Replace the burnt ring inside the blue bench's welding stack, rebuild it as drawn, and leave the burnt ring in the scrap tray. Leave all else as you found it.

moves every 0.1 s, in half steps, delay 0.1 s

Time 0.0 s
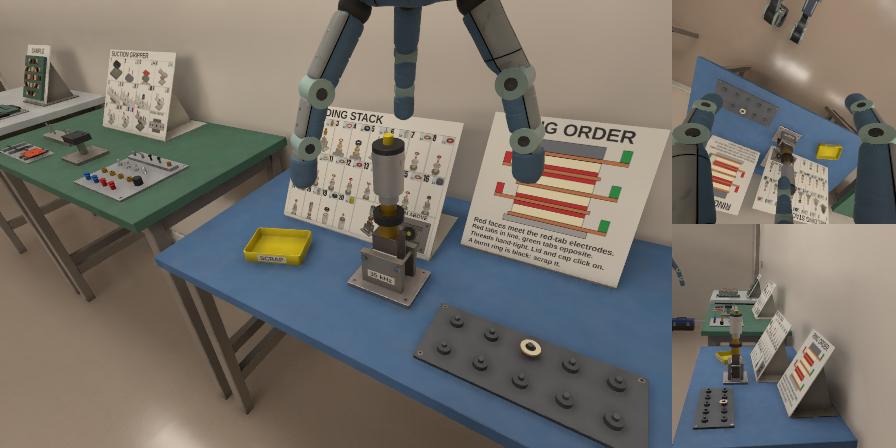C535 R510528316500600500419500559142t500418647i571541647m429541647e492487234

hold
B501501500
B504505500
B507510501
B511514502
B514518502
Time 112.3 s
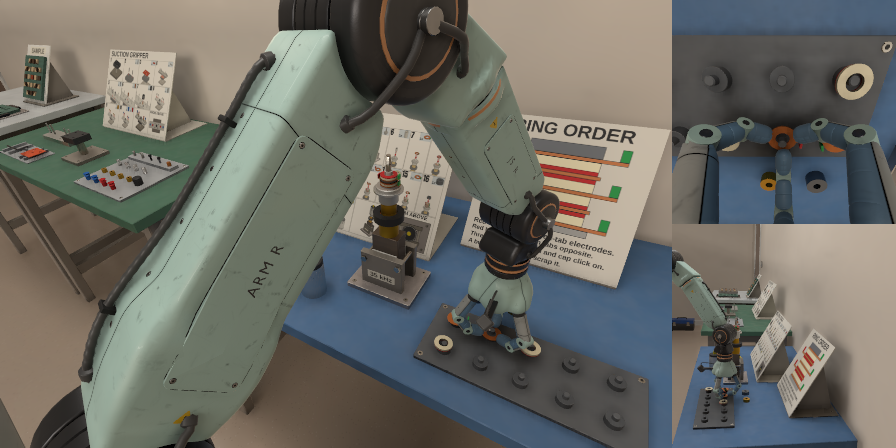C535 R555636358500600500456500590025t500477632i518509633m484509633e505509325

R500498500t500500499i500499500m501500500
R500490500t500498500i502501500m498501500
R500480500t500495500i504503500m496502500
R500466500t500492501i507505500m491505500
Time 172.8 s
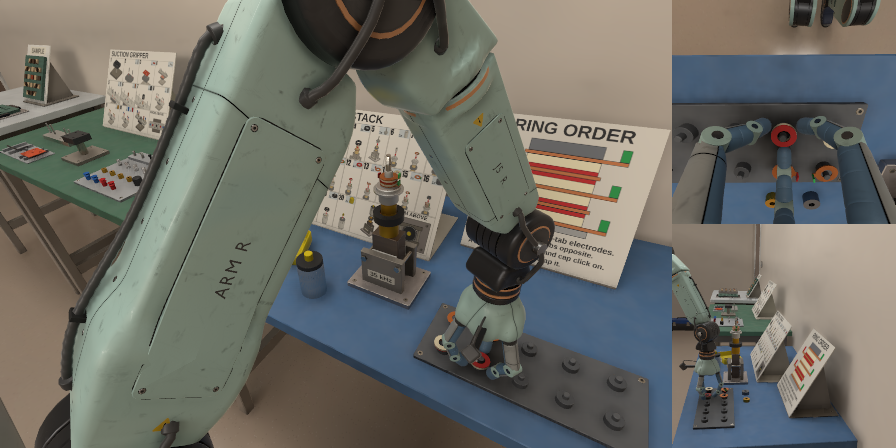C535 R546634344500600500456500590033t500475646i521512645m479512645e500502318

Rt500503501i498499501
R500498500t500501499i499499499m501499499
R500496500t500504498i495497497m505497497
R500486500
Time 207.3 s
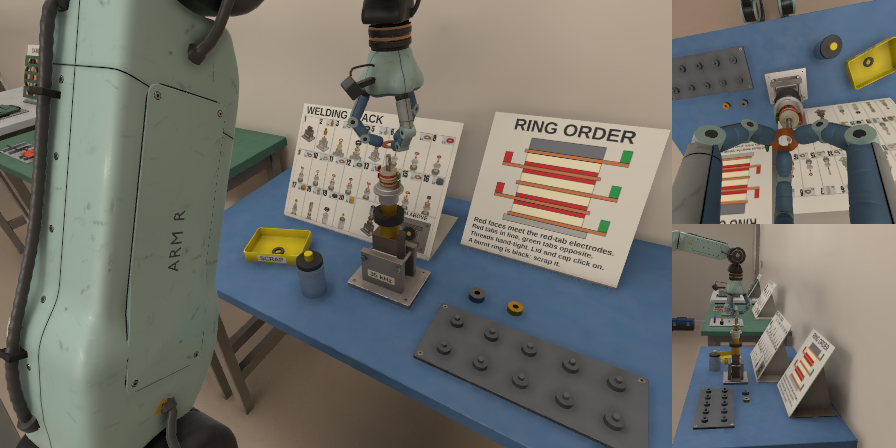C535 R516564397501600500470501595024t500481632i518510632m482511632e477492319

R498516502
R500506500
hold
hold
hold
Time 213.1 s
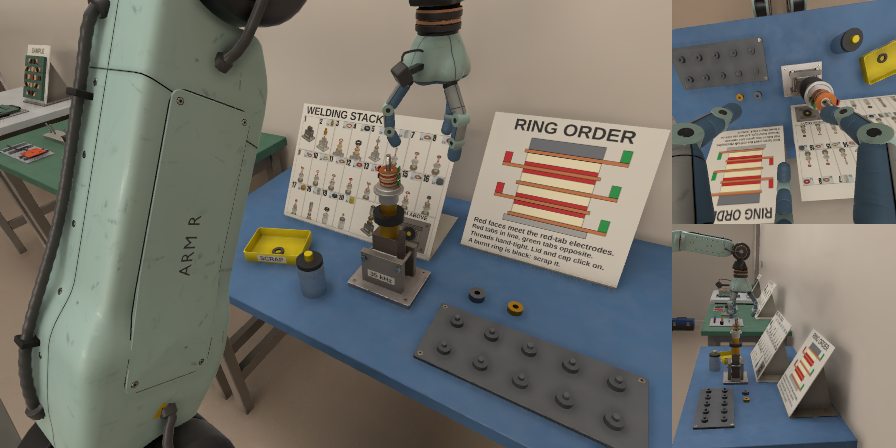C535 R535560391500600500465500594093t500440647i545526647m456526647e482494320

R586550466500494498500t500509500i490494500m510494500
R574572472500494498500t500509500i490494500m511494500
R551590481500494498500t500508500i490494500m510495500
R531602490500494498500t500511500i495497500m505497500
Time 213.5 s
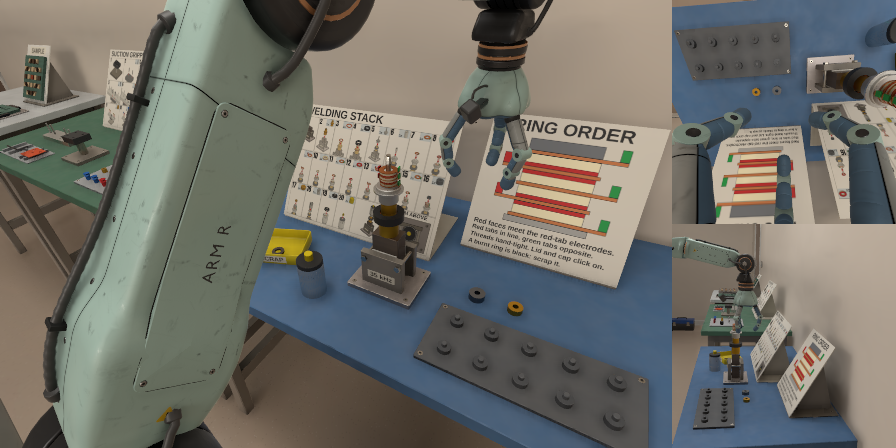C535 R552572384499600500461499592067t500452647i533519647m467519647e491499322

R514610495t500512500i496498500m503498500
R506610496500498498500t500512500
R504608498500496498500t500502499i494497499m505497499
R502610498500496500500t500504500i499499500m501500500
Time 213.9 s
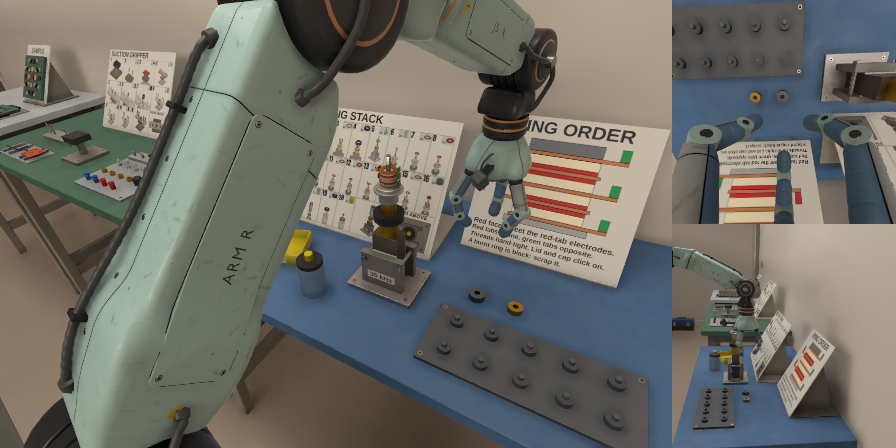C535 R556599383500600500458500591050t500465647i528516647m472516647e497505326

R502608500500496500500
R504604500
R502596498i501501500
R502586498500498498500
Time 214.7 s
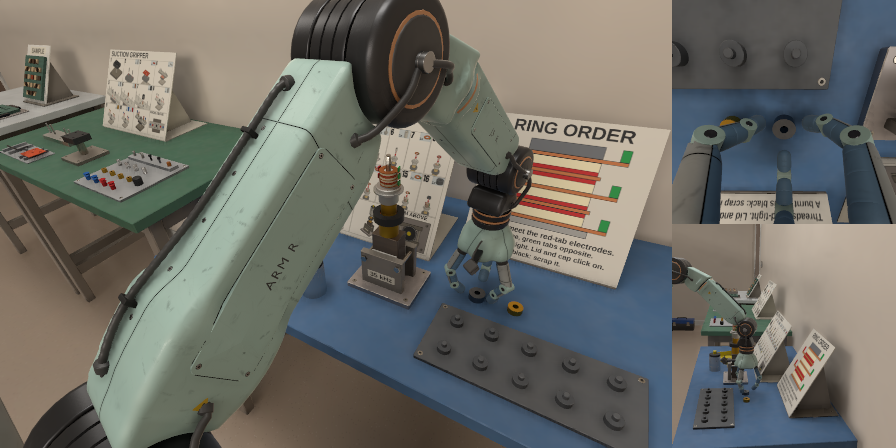C535 R556632382500600500455500589048t500468647i528516647m473516647e506517335

hold
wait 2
R500512500t500513500i489494500m510494500
R498524500
R498520500t500512500i489494500m510494500
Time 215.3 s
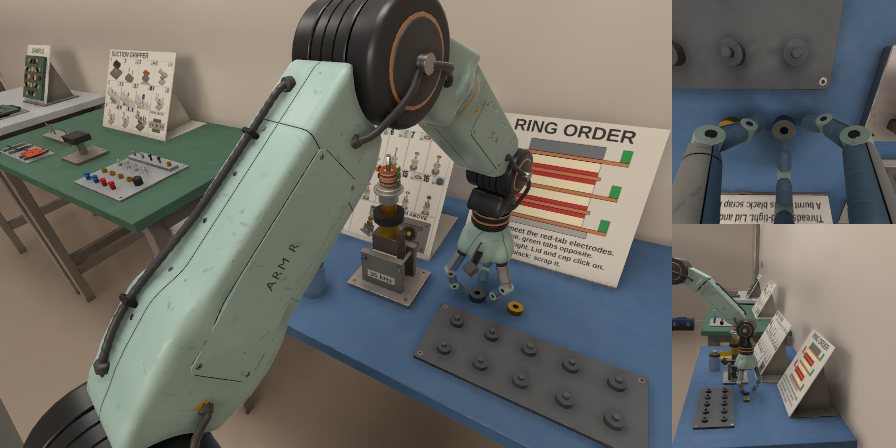C535 R556634382500600500455500590038t500474647i523514647m476514647e506519335

Rt500504498i495497498m506496498
Rt500507497i492495496m509495496
Rt500509496i489493494m512493494
R500498500m511494495
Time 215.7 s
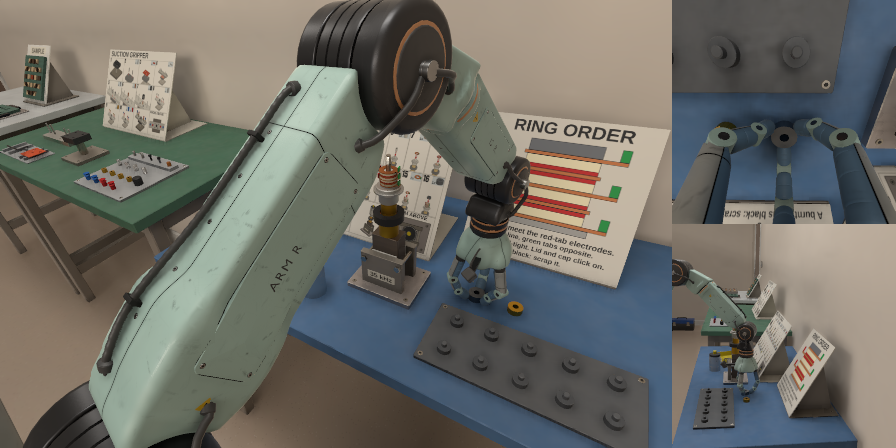C535 R556636382500600500455500590025t500480647i518510647m482511647e507519336

R500494500
R500484500
R500472500
R500450498i489494495m510493495
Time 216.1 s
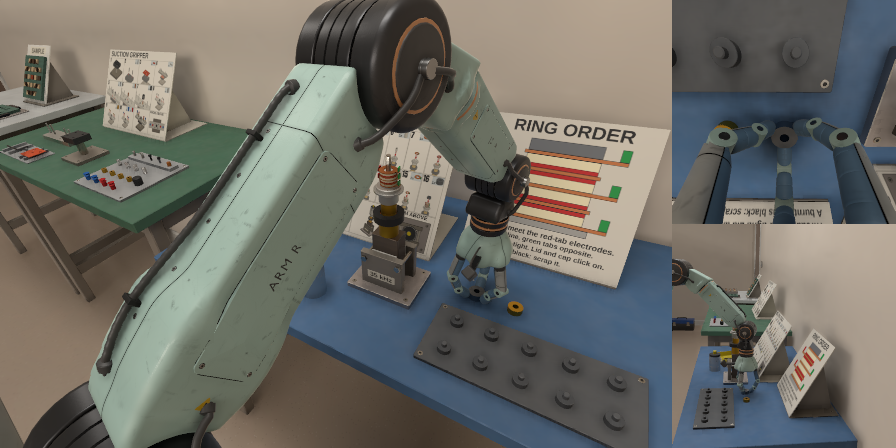C535 R556635382500600500455500589024t500481646i518510646m483511646e506518335

R500428498
R500410500500502500500
R498400502500504500500
R496398502500504502500
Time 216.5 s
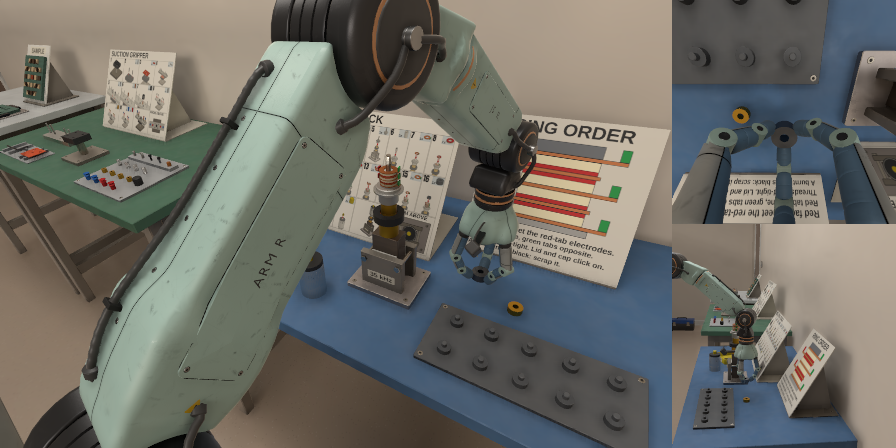C535 R556620382501600500456500590024t500480647i517510646m482510646e502511331

R496398502500504502500
R496396502500506500500
R496398502500506500500
R496398504
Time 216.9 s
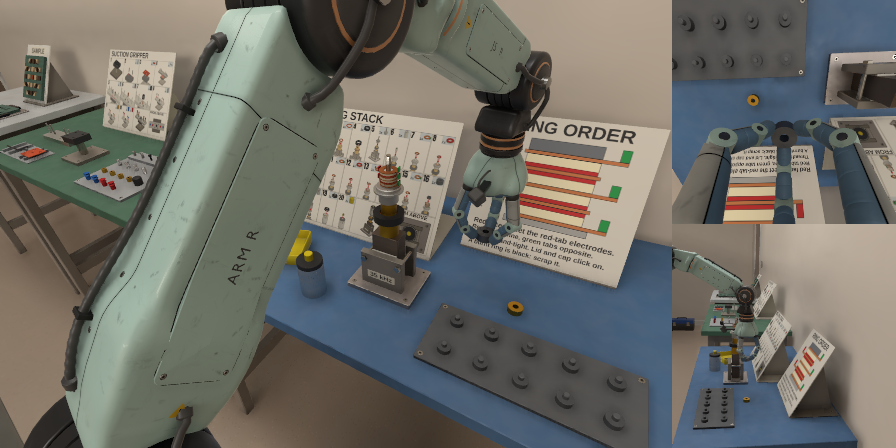C535 R555594383501600500460500592024t500480647i517510646m482510646e495502325

R492398504500504502500
R480402509498506500500
R465408514498506500500
R447424521500504502500
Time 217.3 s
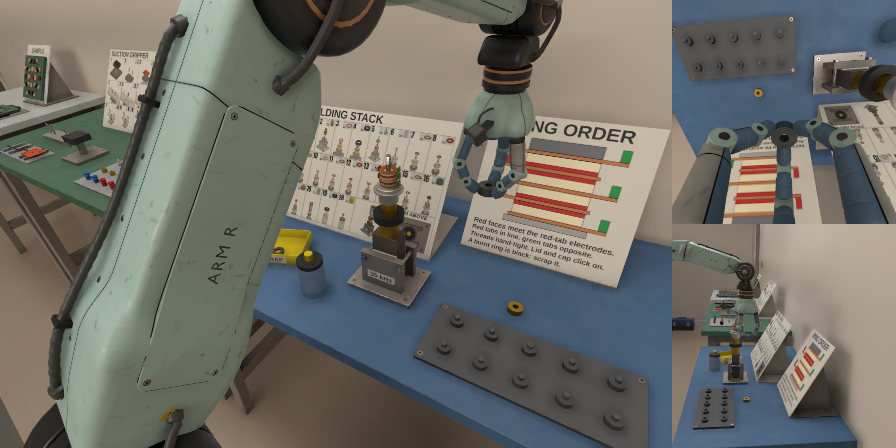C535 R552572384501600500463500593024t500480647i517510646m482510646e490499322

R430438528500504502500
R416458532500504500500
R410472535500504500500
R408482535
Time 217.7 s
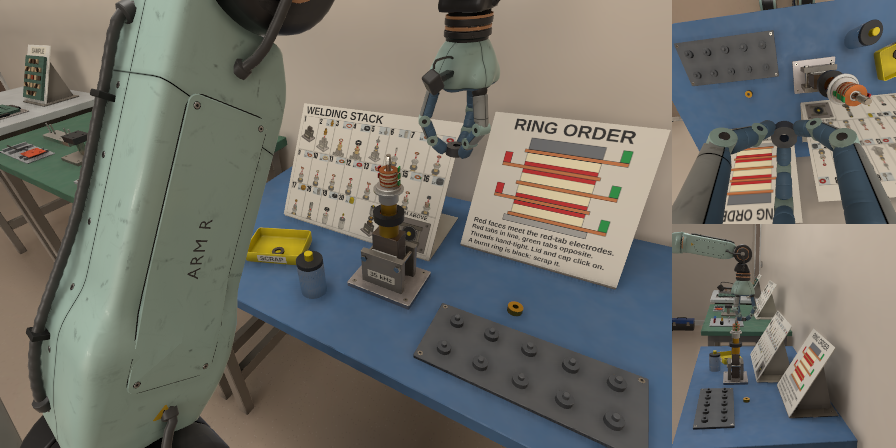C535 R538561389501600500466500594024t500480647i517510646m482510646e484495320

R414490534500502502500
R427502526
R447516519500502502500
R473524511
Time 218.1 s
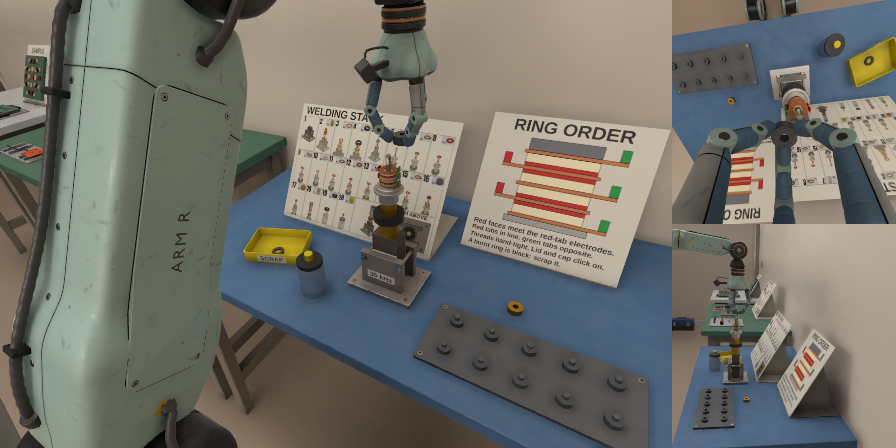C535 R519558396501600500468500595024t500480647i517510646m482510646e477493320

R490524505
R498514500
R500504500
hold
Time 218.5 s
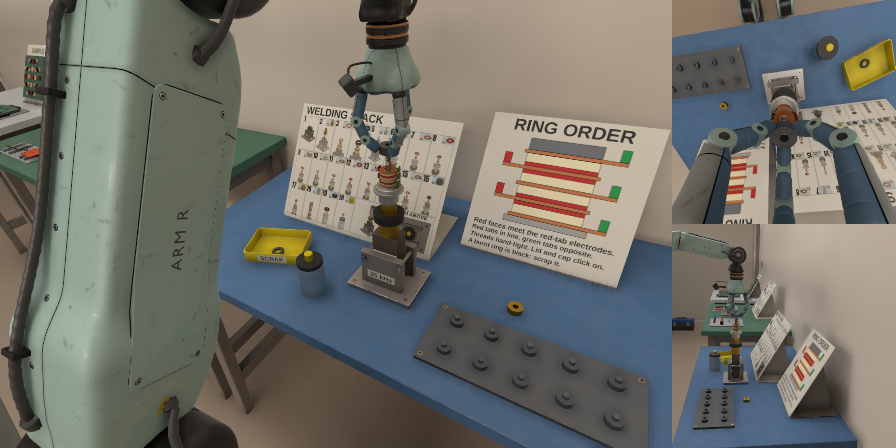C535 R516563398500600500468500595024t500480647i517510646m482510646e477493320

hold
hold
R498502498510500493500t500508496i491494495
R496502496519500485500
R494500494517500483500
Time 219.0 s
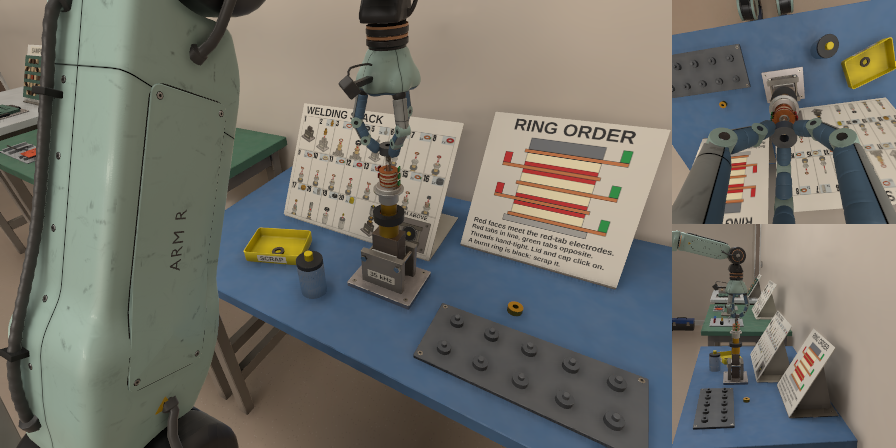C535 R516563398502600503468498595024t500480646i517510646m482510646e476492318

R496502496513500487500
R498504500508500492500
R500504500
hold
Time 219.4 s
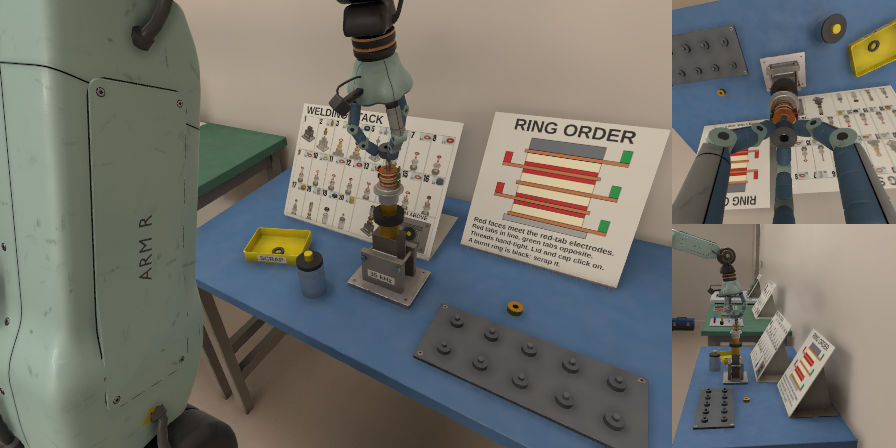C535 R515564397511598513468491594024t500480646i518510646m482510646e472488311

R502502502
R504502504494500506500
R504502504485500513500
R504506504483500515500
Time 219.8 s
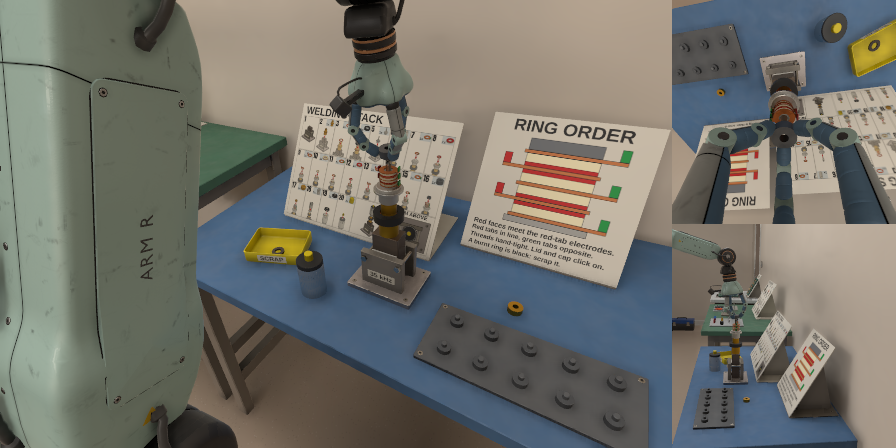C535 R515564398510599511468492594024t500480646i518510646m482510646e472489313

R502510504483500515500
R502520502489500509500
R500528500
R500524500
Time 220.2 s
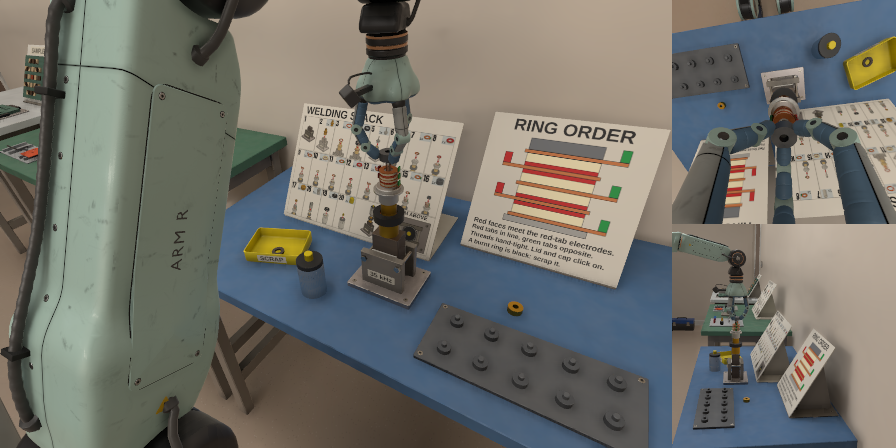C535 R516567398500600500468500595024t500480646i518510646m482510646e477493320

R500514500
R500508500
hold
hold
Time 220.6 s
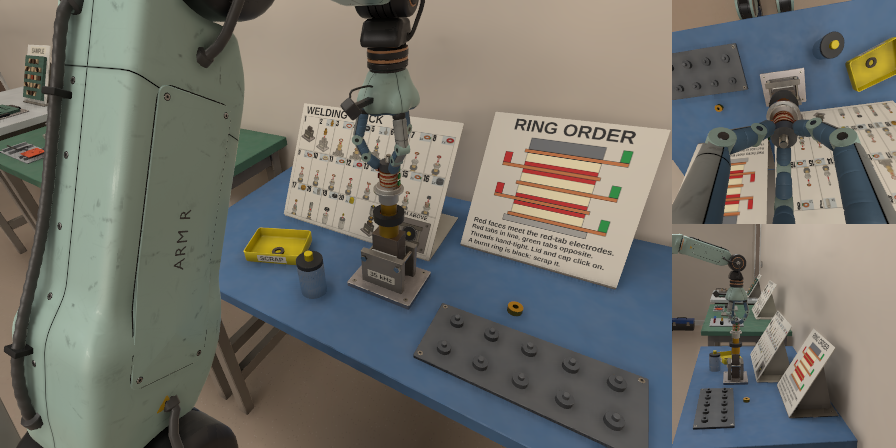C535 R516571398500600500468500595024t500480646i518510646m482510646e477493321

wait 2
Rt500504498i495497498m506497497
R500498500t500501500i499500500m501500500
Rt500498500i502501500m498501500
R500498500t500496500i503502500m496502500
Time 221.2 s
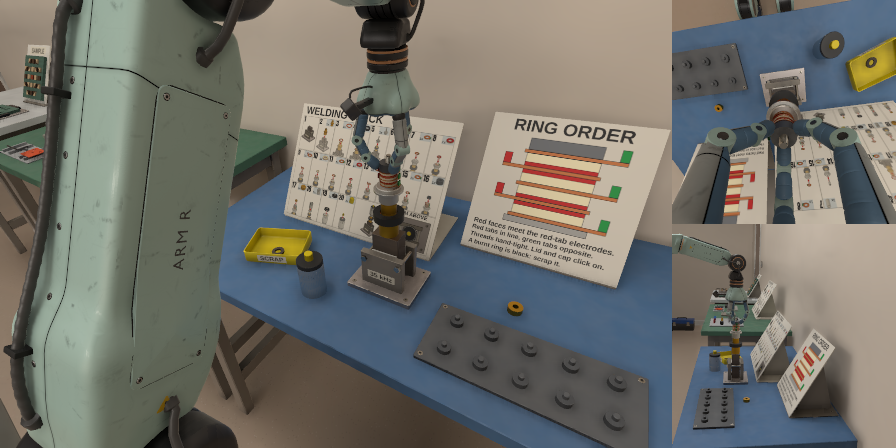C535 R516571398500600500468500595025t500480646i518510646m482510646e477493321

Rt500491500i507504500m492504500
Rt500492500i507504500m493504500
Ri505503500
Rm498501500
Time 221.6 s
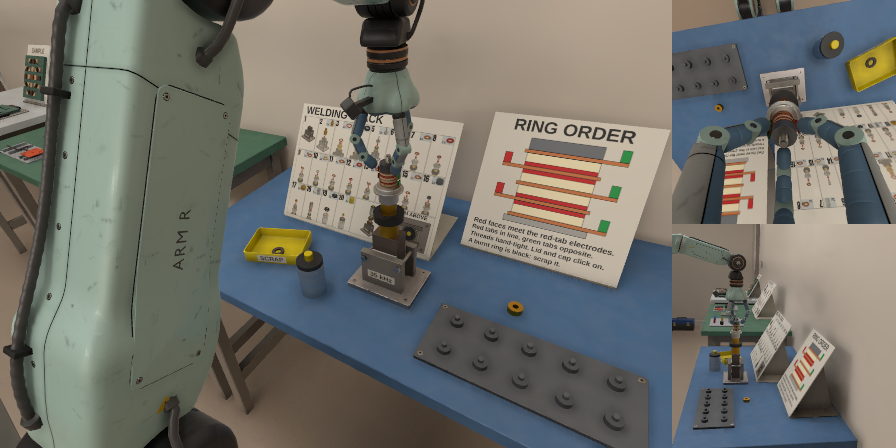C535 R516570398500600500468500595040t500472647i524513646m476514647e477493321

hold
hold
R500494500
R500484500
R502466498
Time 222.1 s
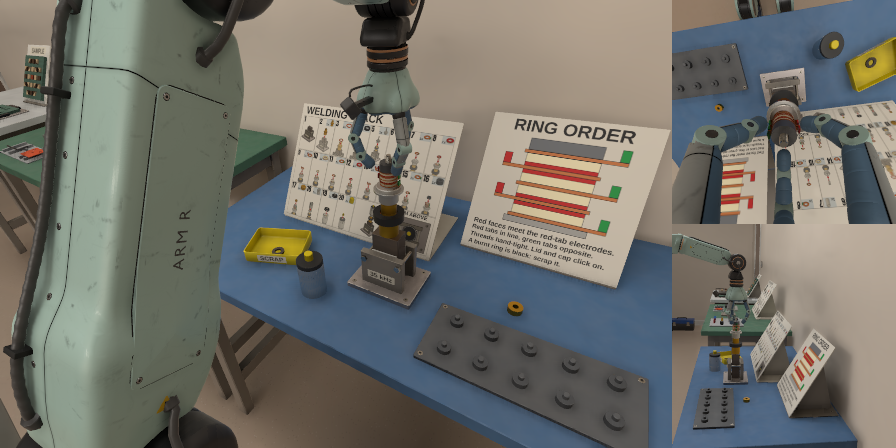C535 R516569398500600500468500595044t500470646i526515646m474515647e477493321

R504446498
R516444493
R537462482500498500500
R559486473500496500500
